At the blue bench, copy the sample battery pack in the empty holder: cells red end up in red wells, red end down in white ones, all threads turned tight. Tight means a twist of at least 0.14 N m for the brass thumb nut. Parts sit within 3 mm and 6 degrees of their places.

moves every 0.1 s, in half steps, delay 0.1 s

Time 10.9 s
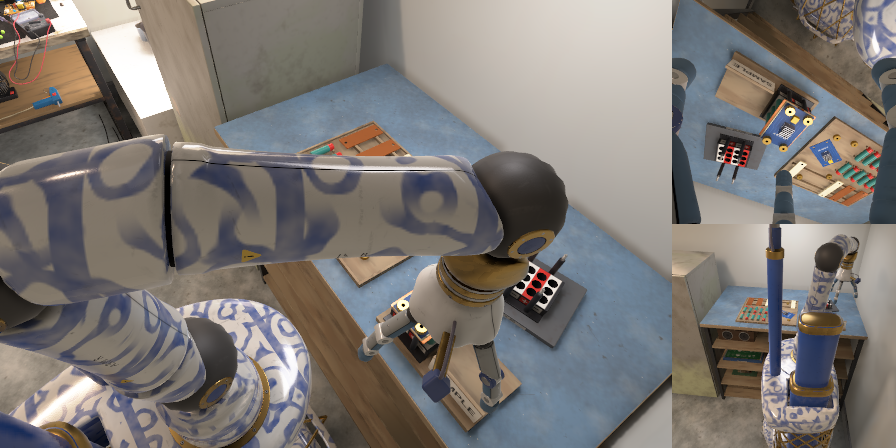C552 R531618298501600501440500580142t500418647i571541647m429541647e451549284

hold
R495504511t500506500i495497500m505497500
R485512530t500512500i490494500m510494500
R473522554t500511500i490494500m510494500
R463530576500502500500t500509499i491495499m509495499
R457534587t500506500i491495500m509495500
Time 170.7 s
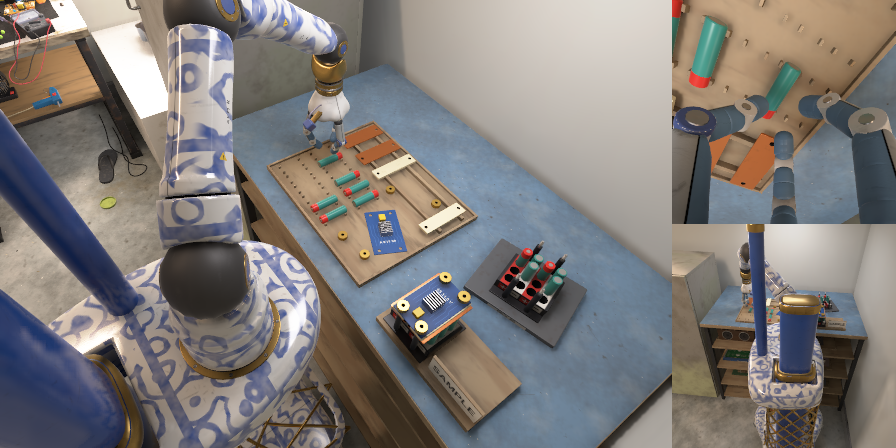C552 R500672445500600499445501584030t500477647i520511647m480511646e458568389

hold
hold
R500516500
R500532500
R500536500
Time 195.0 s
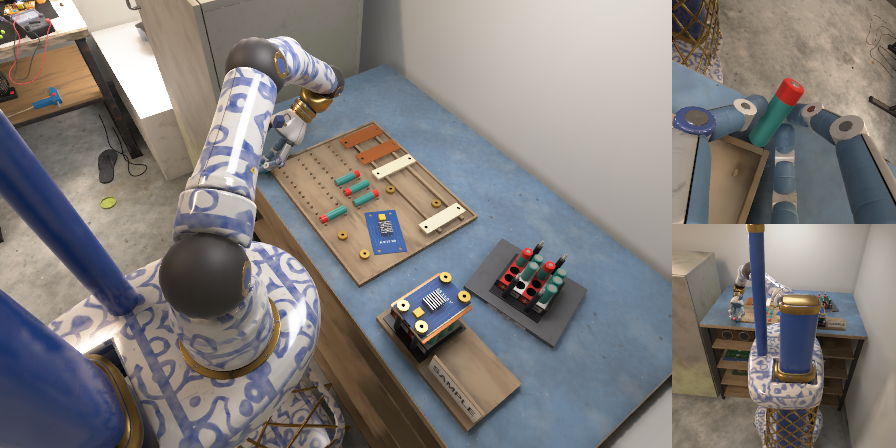C552 R457678435432559457446500584016t500476647i508507647m488507645e470595402

R510498507494500500500
R510498507494500500500
R510500510496500499500
R511502508496500499500
R510502507496500499500
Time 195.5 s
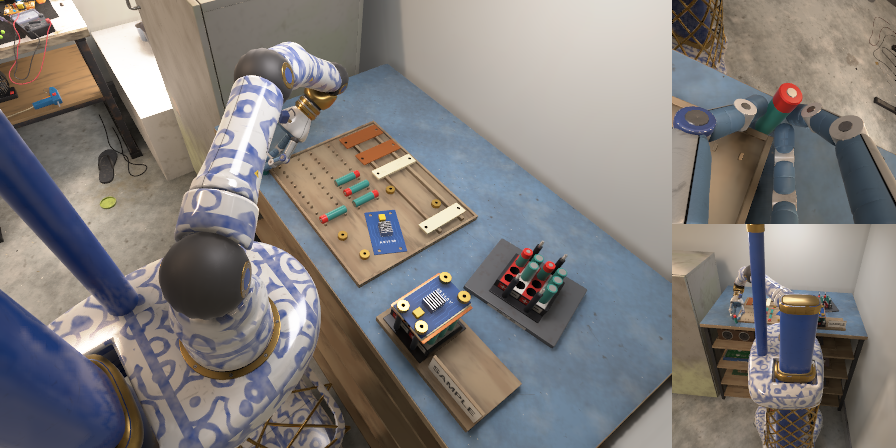C552 R460678438433558454446504584015t500476647i507506647m489507645e472600403

R507502504496502499500
R503502503
R501500501500500500500
hold
hold
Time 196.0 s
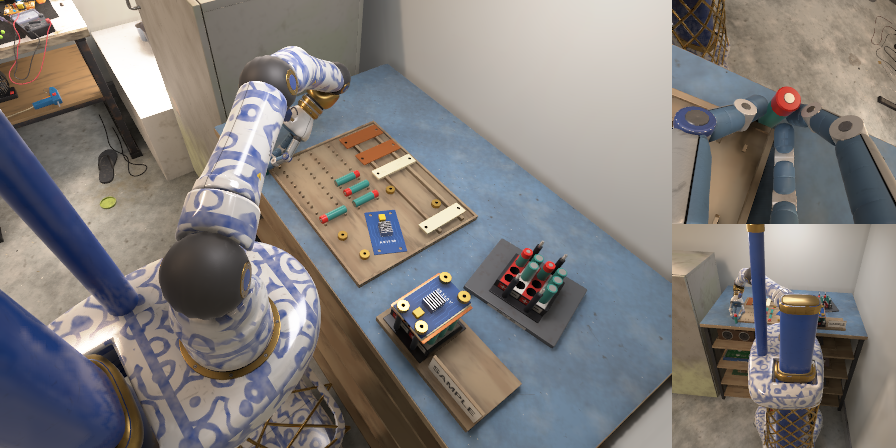C552 R461678439433557453446507584015t500476647i507506647m489507645e474603403

R499498499511500486500t500503499i498497499
R497494497522498471500t500501500i499499500
R496488493525498466500t500499500i501500500m499500500
R498484493525498466500t500499500i501500500m498501500
R498480493525498466500t500498499i502501499e433416466
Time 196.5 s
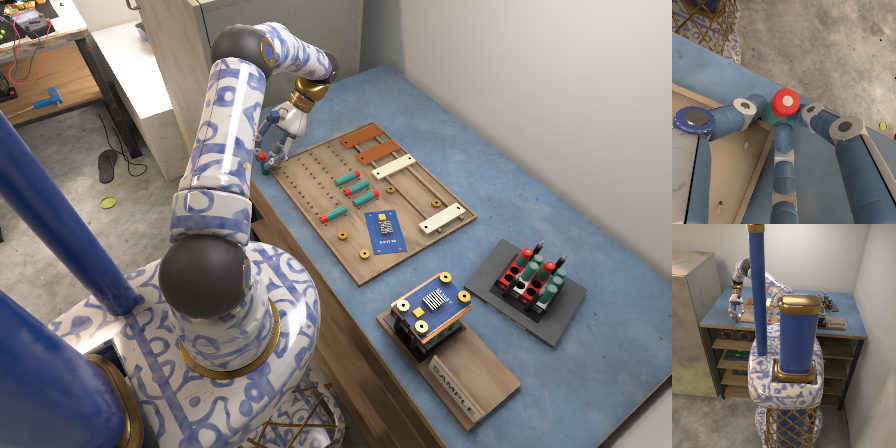C552 R461677438446576462447505585016t500475647i508507647m488507645e466589400

R497480492525498466500t500497500i503501500m497502500
R494482492526496464500i503501500
R496482490525496463500t500499500i505502500m496502501
R496482490524498464500t500503500i509504500m496502501
R494484492525498466500t500504500i508503500
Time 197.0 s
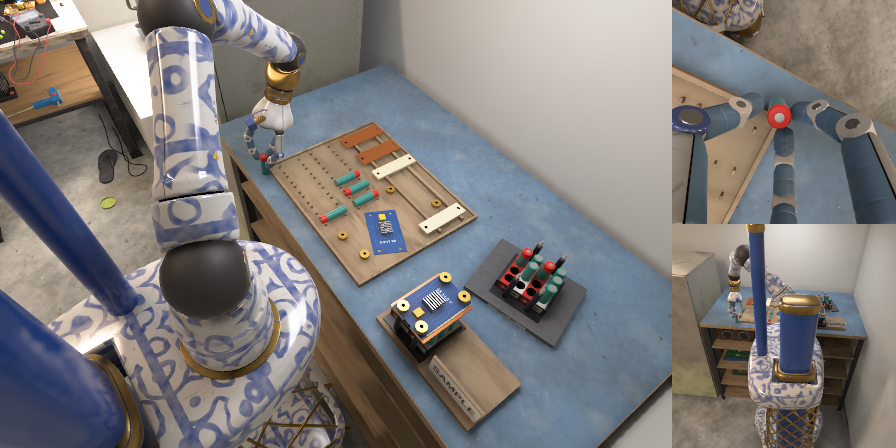C552 R461673437475595482447502584024t500473647i512509647m484509646e449568389

R494488492525498466500t500505500
R496492493524498467500i497497500m501499501e441470451
R497496497515500479500t500507500m503498501
Rt500506499i495497499m504498500
Rt500506500i495497500m505497500
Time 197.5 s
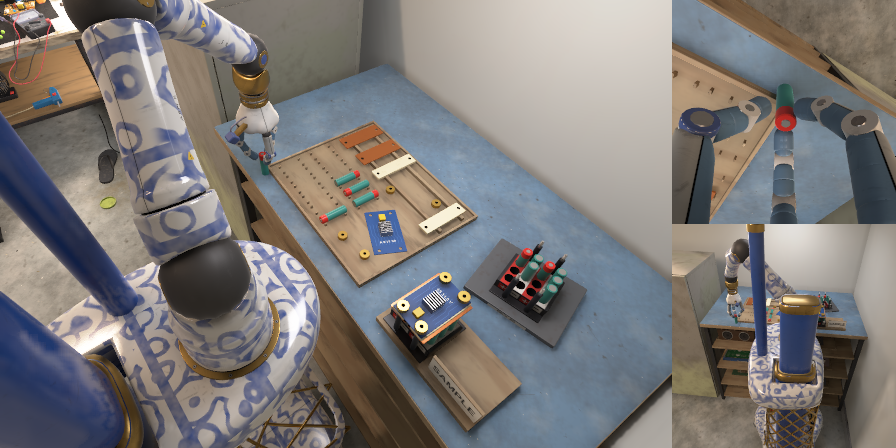C552 R461671436499600501446499584021t500481647i515509647m484509647e436558376

Rt500506500i495497500m505497500
Rt500503500i500500499m501500500
Rt500503498i495497497m505497497
Rt500505496i492495495m508495495
R500498500
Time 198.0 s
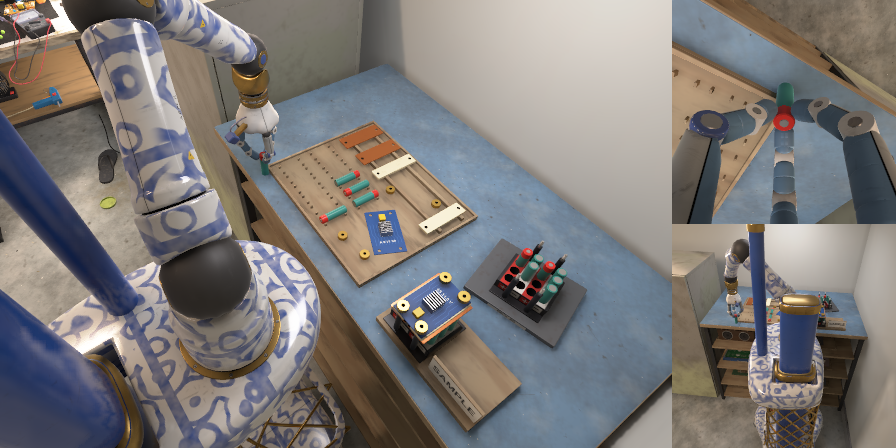C552 R461671436500600500446499584015t500485647i513508647m486508647e435558376

R499486499t500503498i495497497m505497497
R499472499
R499466499i495498498
R499468499
R499480499
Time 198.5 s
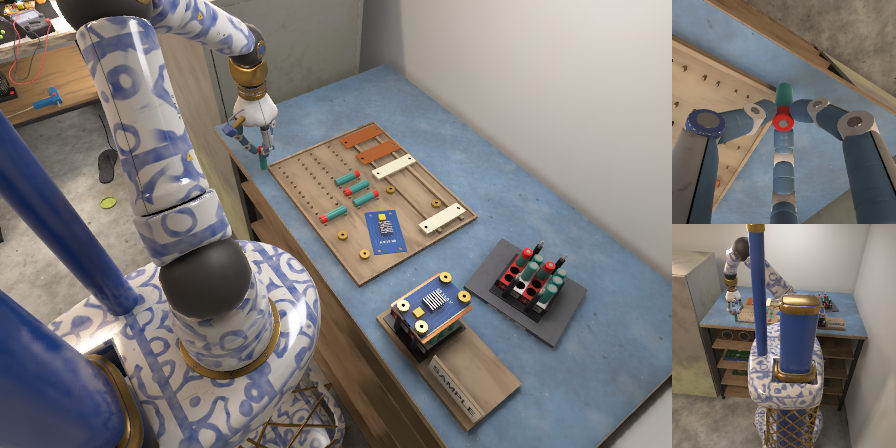C552 R461665435500600501446499584015t500484646i513507646m487508646e436556373

hold
hold
hold
hold
R500466500
R504432499
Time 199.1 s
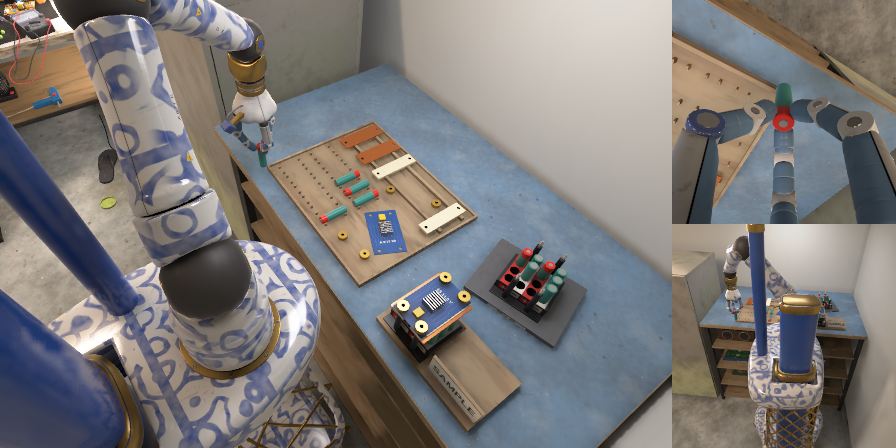C552 R461663435500600500446500584015t500484646i513507647m487508646e436555372

R514412491e509468462
R529414481499502499500t500505498i494497497e515468459
R555442464499506499500i493496496m506496497e526470461
R580474449499508499500m507496497e535474470
R590490445499508499500e536478477
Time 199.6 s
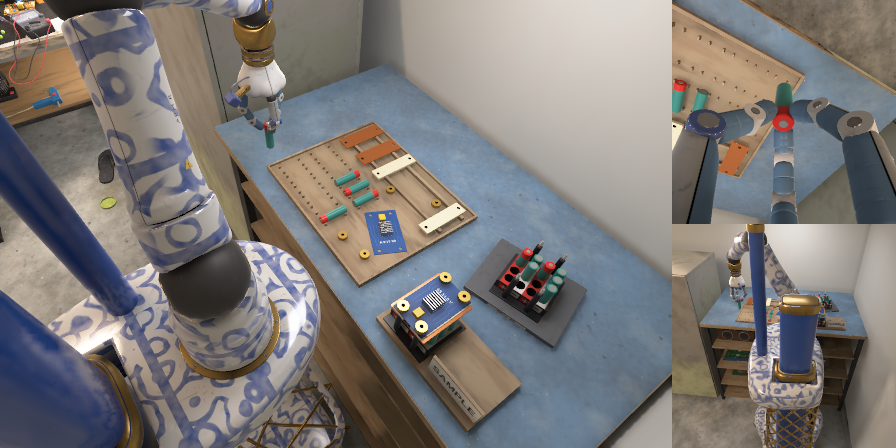C552 R470644429500600501449499586014t500485646i512507646m487507646e440546362

R588498444499508499500e535484481
R588500441497510500500e532486484
R591500441500510500500e532488487
R590500442499508499500
R590500442499508499500
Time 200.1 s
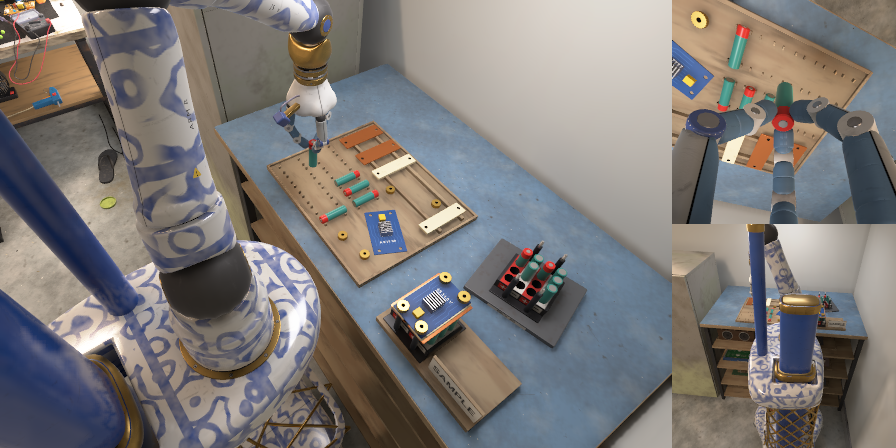C552 R494643413500600501456499590014t500485646i512507646m487507646e450541356

R590498442499510499500
R590500442499510499500
R588500444499508499500e528504508
R588500444499508499500e530506512
R588498444499508499500e534508514
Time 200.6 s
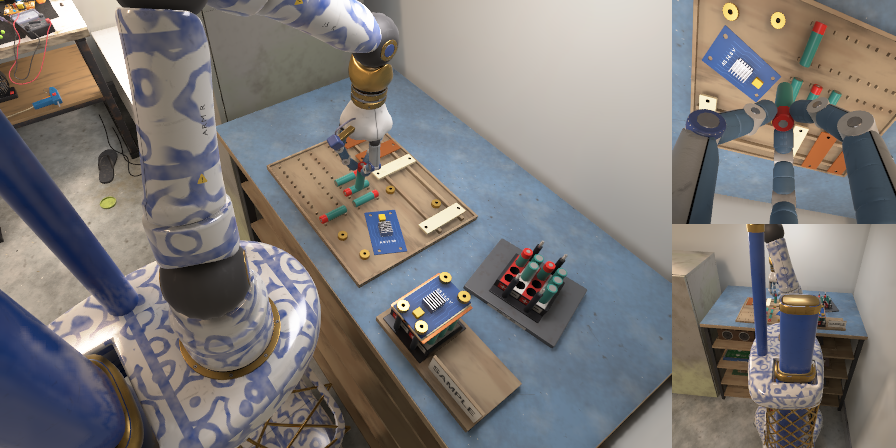C552 R519643397500600500463500593014t500485646i512507646m487507646e460541356

R590500442499510499500e538510515
R590500445500510497500e543512516
R590500445500508497500e547514518
R590498442501508499500e551518519
R590500442500510500500
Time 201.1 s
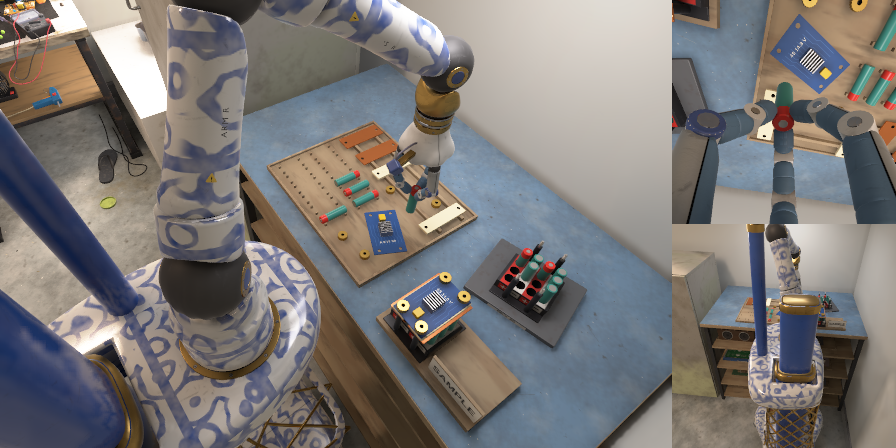C552 R543643381501600499471501596014t500485646i512507646m487507647e471544360

R588500444499510499500
R590500442500508497500
R590500442500508497500
R590500442500510497500
R588500444500510497500e569536500
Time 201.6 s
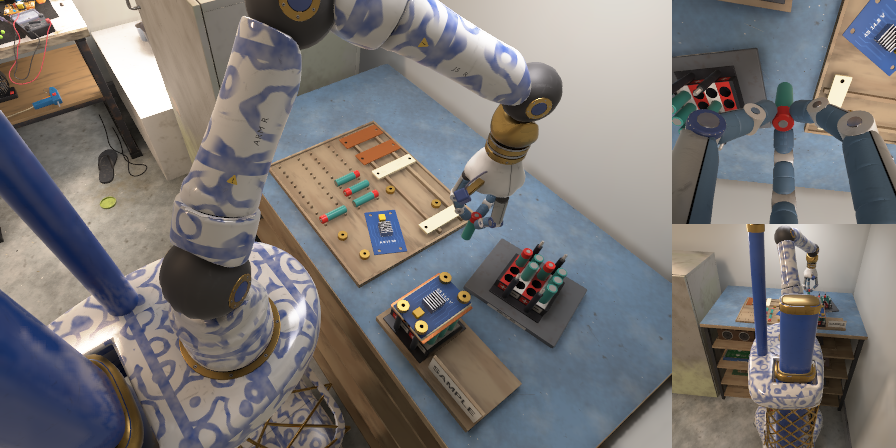C552 R565643366501600499478501598014t500485646i512507646m487507647e489551363

R590498442500508497500e573542496
R593500442500508497500
R587504445500510497500
R570522454500508497500
R552542467500506497500
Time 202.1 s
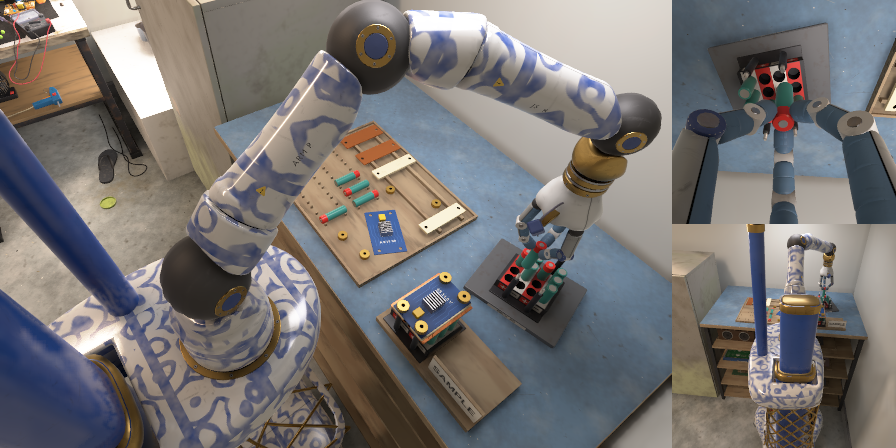C552 R592644349501600498488502599014t500485646i512507646m487507647e510562360

R527554484
R508554497
R500546503e509518511
R499534501e507516513
R500520500
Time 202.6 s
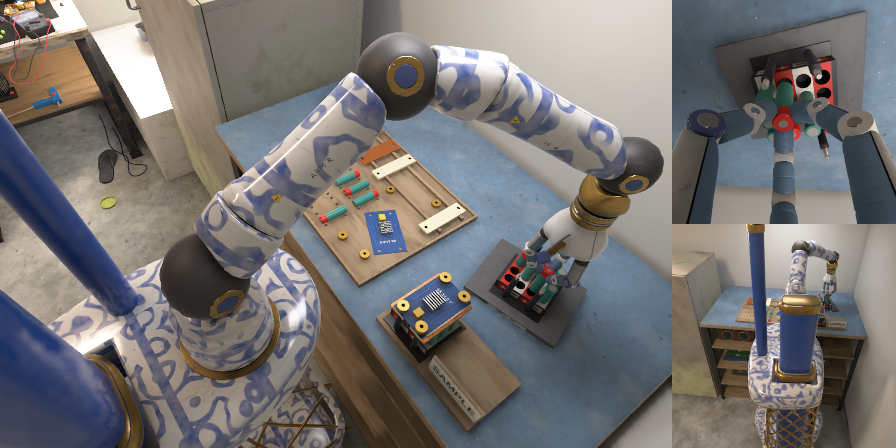C552 R597658346502600498490502599014t500485646i512507646m487507647e518570359

hold
hold
Ri494497497
hold
R499500501500500497500
R497504503501500496500
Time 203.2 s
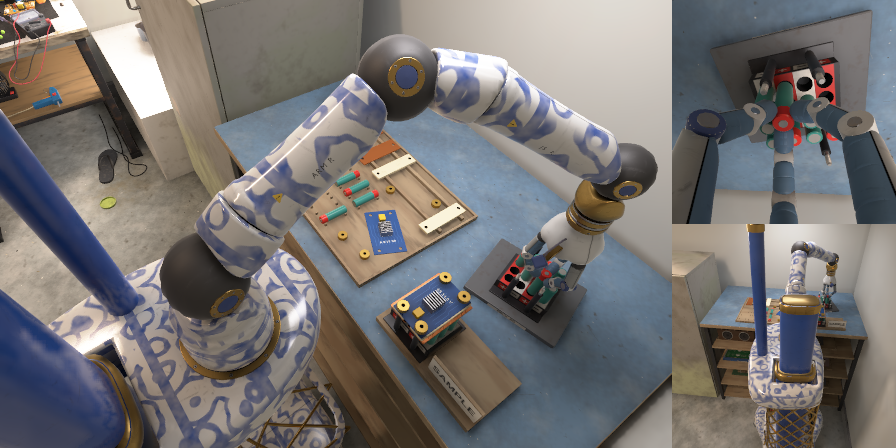C552 R597659346502600498490502599014t500485646i512507646m487507647e519571360

R499508501501500496500
R500512500
R500520500
R500524500
R500516500
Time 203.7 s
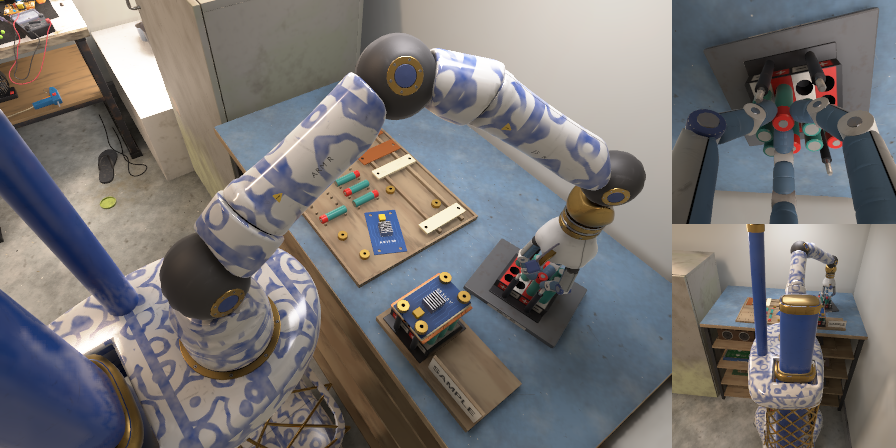C552 R597663346505600499490502599014t500485646i513507646m487507647e518571360

hold
hold
hold
Rt500503499i496499499m505497498
R499500499
Rm505497497
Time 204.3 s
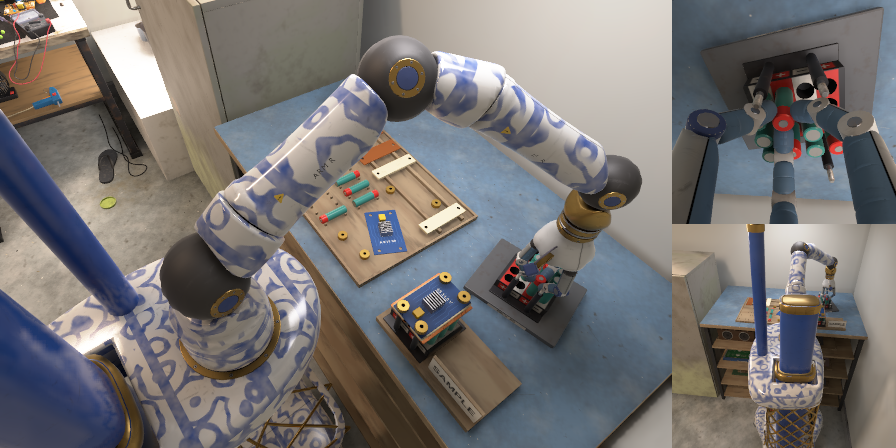C552 R597665346505600499489502599015t500484646i513507647m486507647e519572361

R497500500i495498498
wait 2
Ri496498498m504497498
Rt500501499i499499499m502499499
Rt500499500i501500500m499500500
Rt500498500i501501500m499501500
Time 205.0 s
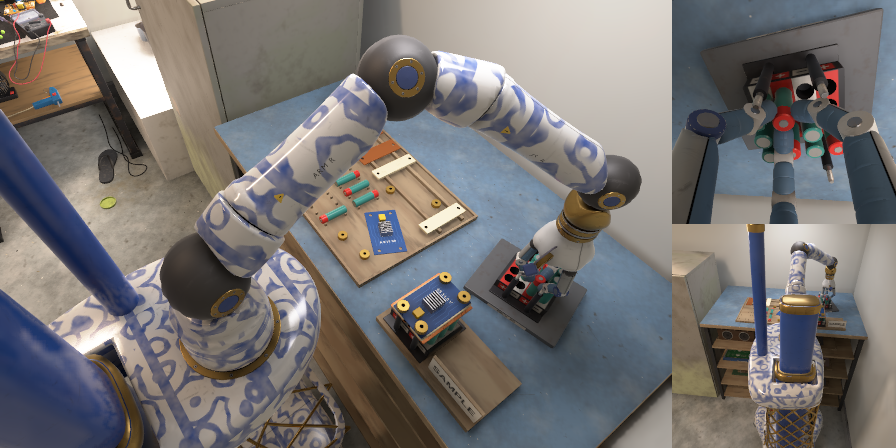C552 R597665346505600499489502599016t500484646i513508647m486508647e519572361

Rt500498500i502501500m498501500
Rt500497500i502502500m498501500
Rt500497500m498501500
Rt500496501
Ri501500500
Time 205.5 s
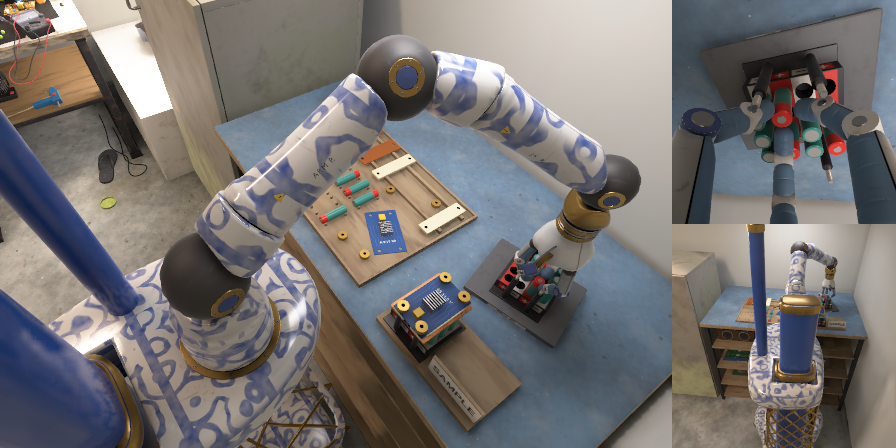C552 R597665347505600499489502599021t500482646i516510647m483509647e519572361

hold
R499494499t500495501i503501500m498501500
R499472499t500493501i504502500m497502500
R493452504t500493501
R469454529500496500500
R441472555500490500500t500499500e444462526
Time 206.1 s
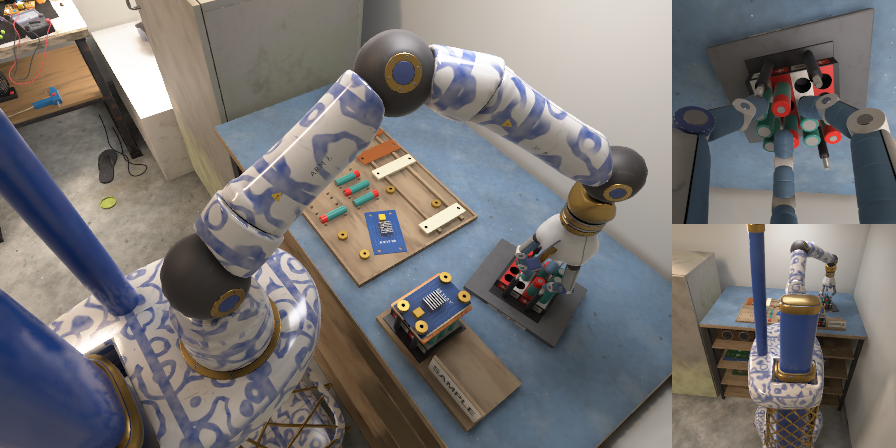C552 R596661347505600499489502599029t500476647i519511647m481511647e517569360

R427486569499488501500t500503500e437466533
R425496572500488503500e438470529
R425500572500488503500e438472524
R423500573500488503500e438474521
R422498575500488503500e441478518
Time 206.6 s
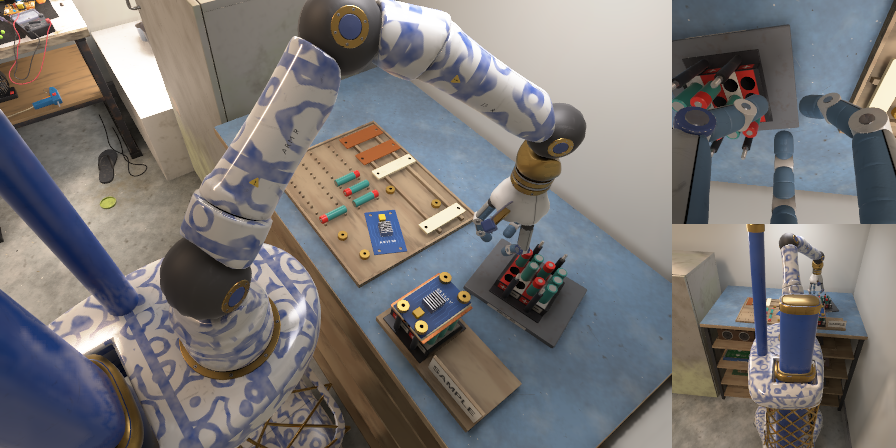C552 R578656365504600499479501598031t500477647i520512647m480511647e500560367

R423498573500488503500e444480515
R422500572500488503500e444484512
R422500572500488503500e446486512
R425500572500488503500e451490511
R425500572500488503500e452492509
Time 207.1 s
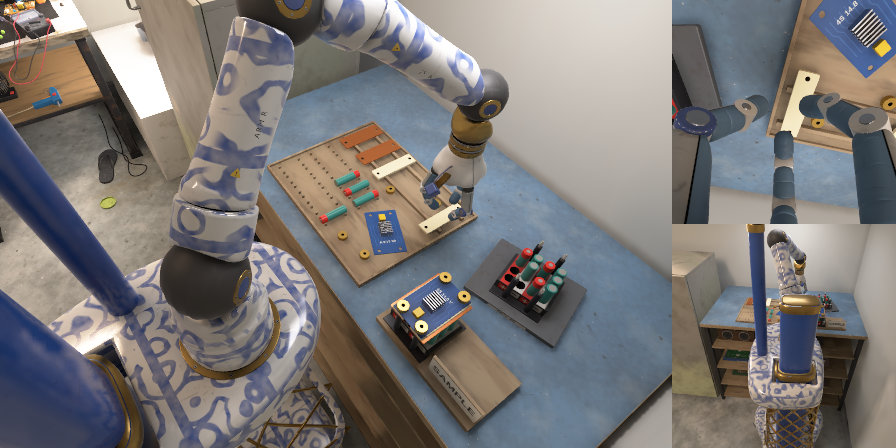C552 R556655385503600500468501595030t500477647i520512647m480511647e484554371

R425500572500488503500e453494508
R425498572500488503500e455496509
R423498573500488503500
R423500573500488503500
R425500572501488501500
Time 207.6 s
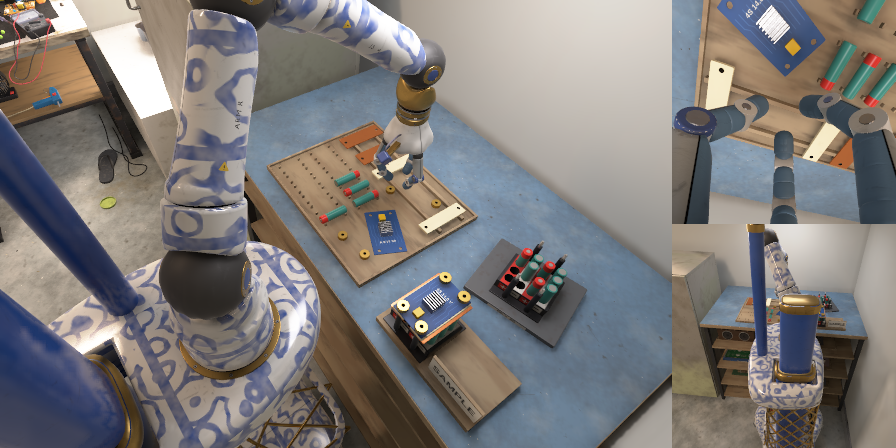C552 R536655405501600500458501591030t500477647i520512647m480511647e471553374

R425502572501488501500e461508515
R425508572500486503500e461514520
R429520568500486503500
R448544550
R467564532501496501500
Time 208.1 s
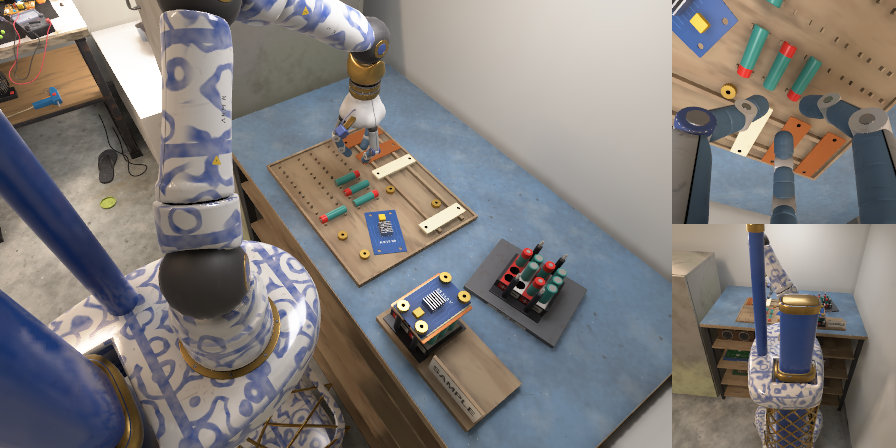C552 R515658425500600500447500585030t500477647i520512647m480511647e461556378

R483572514
R496568504
R500540500
R500512497
R500500497501500499500
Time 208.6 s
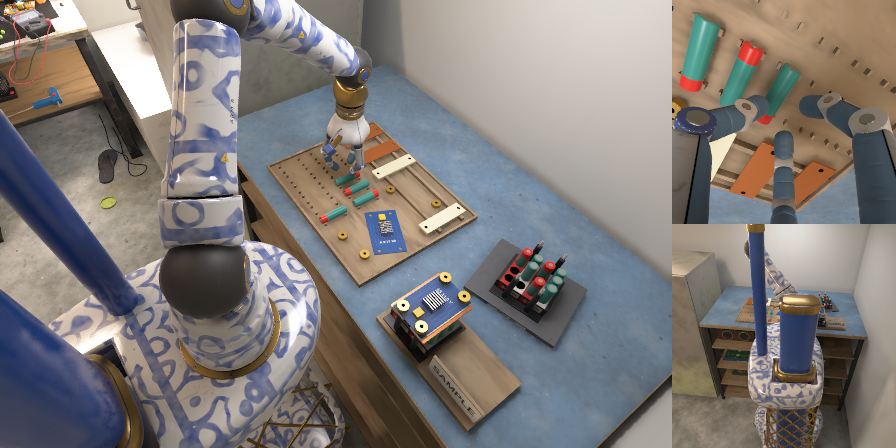C552 R511674430499600500446500584030t500477647i520512647m480511647e462563385

hold
hold
hold
hold
R501516499e497512509
R501532499
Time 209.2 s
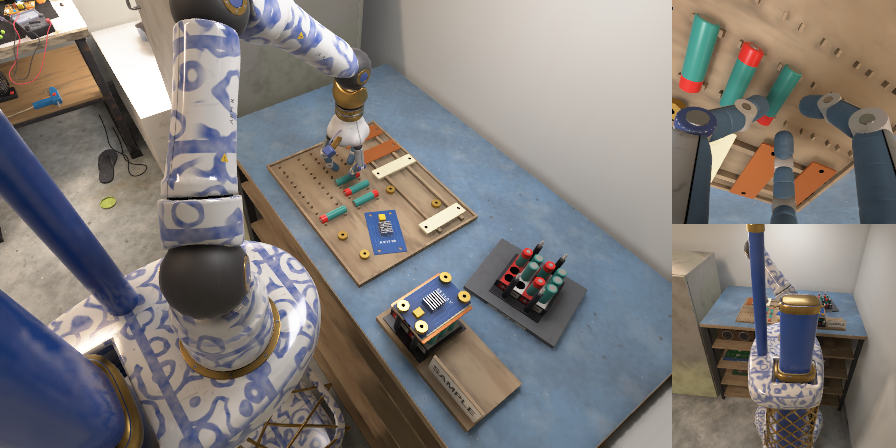C552 R511674429500600500446500584030t500477647i520512647m480511647e461563385

R501534499
R501528499
R499516499
Rt500501499
hold
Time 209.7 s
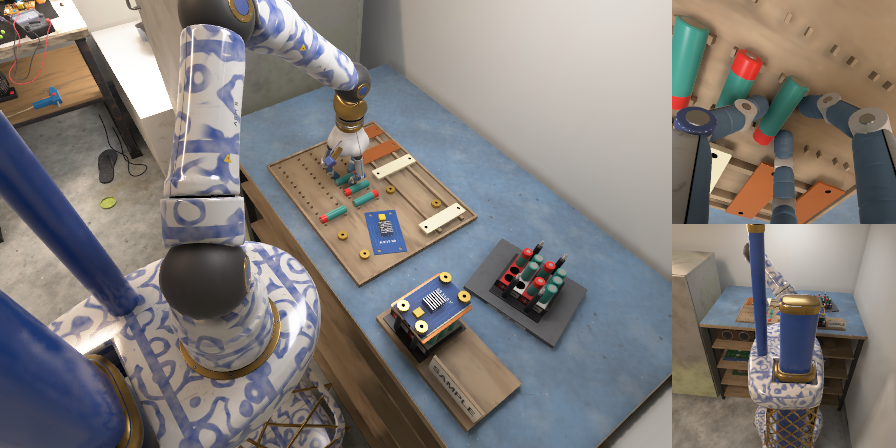C552 R511681429500600500446500584029t500477647i520511647m481511646e462567388

Rt500502499i498499500m501500501
Rt500501500i496498500m503499501
Ri496498500m503498501
R500502500i496498500m504498500
Ri496498500m505497500
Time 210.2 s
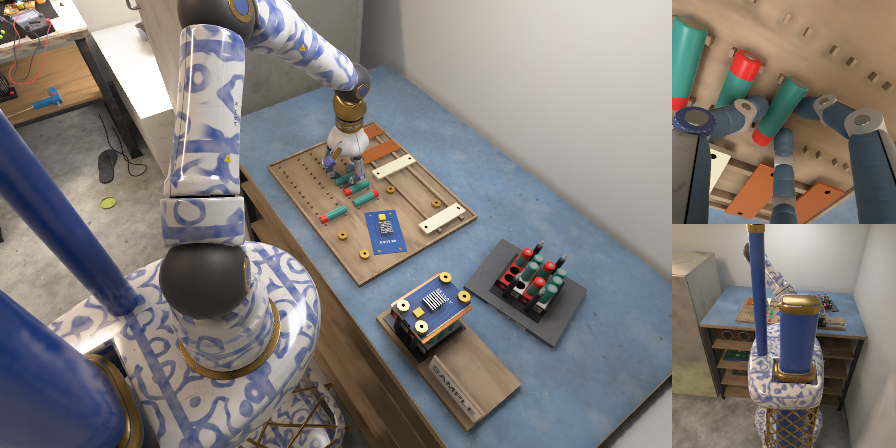C552 R511681429500600500446500584026t500477647i517510647m483510647e462567388

Ri496497500m505497500
Ri495497500m505497500
Ri495497499m506497499
Ri494496499m506497499
Rm502499499
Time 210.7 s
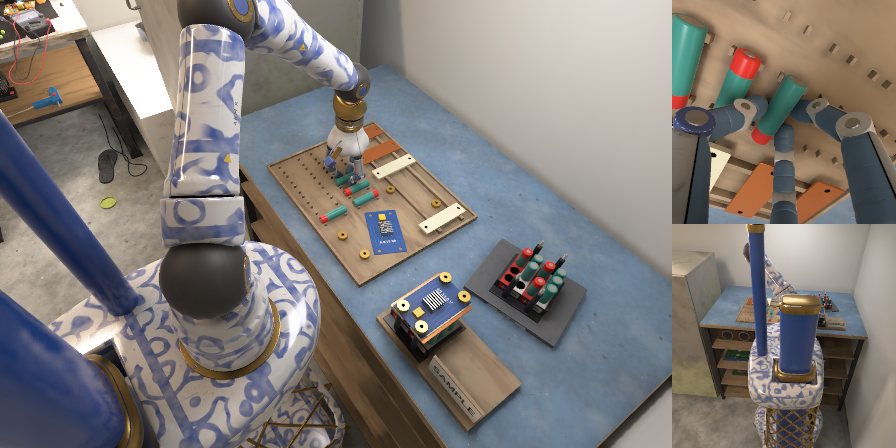C552 R511681429500600501446500584020t500476647i512508647m487508647e462567388

Ri495496499
Ri495496499
Ri495496499
Rt500504499i497497498m503497499
Rt500505498
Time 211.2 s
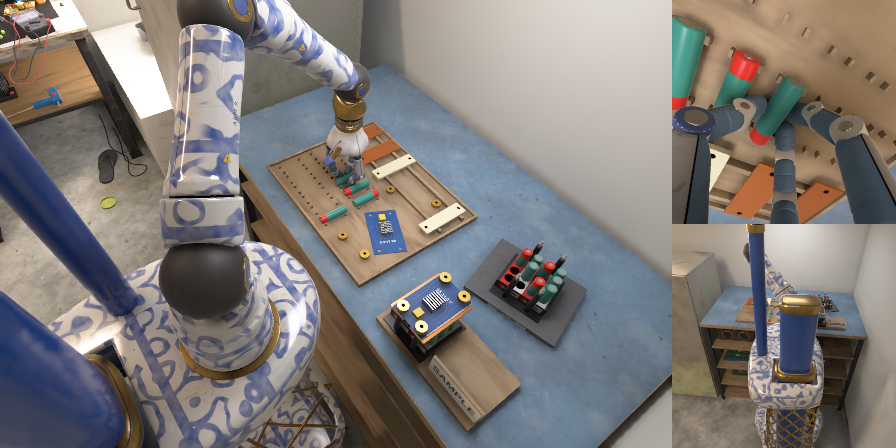C552 R511681429500600500446500584016t500475648i508506648m490507647e462567388

Ri497497497
hold
hold
R500468500
R497436500499500501500
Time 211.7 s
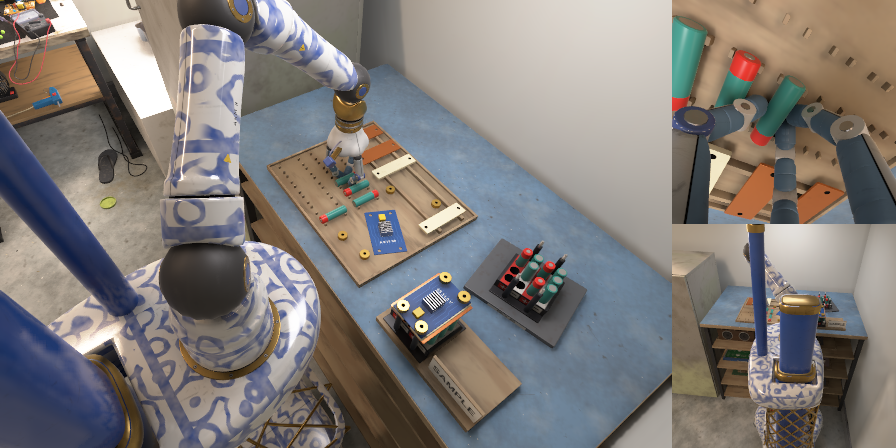C552 R511681429500600500446500584014t500476647i507507646m491507647e462567388

R482432502496500507500
R465448505490500516500e491490492
R448472508483500523500
R434490508481500529500
R429498507479500533500
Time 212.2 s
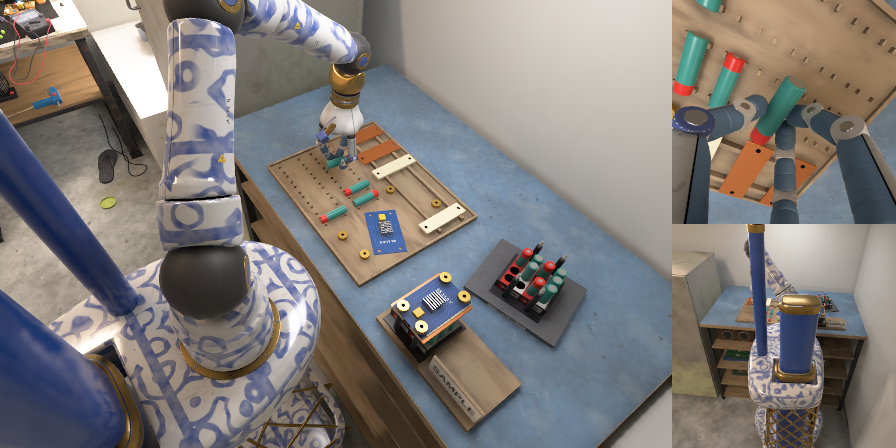C552 R503667430490599494446500584014t500476647i507507646m491507647e460562385

R425500508479500533500
R425502508479500533500
R425502508479500533500
R425502508478500534500
R425502508478500534500e512546528
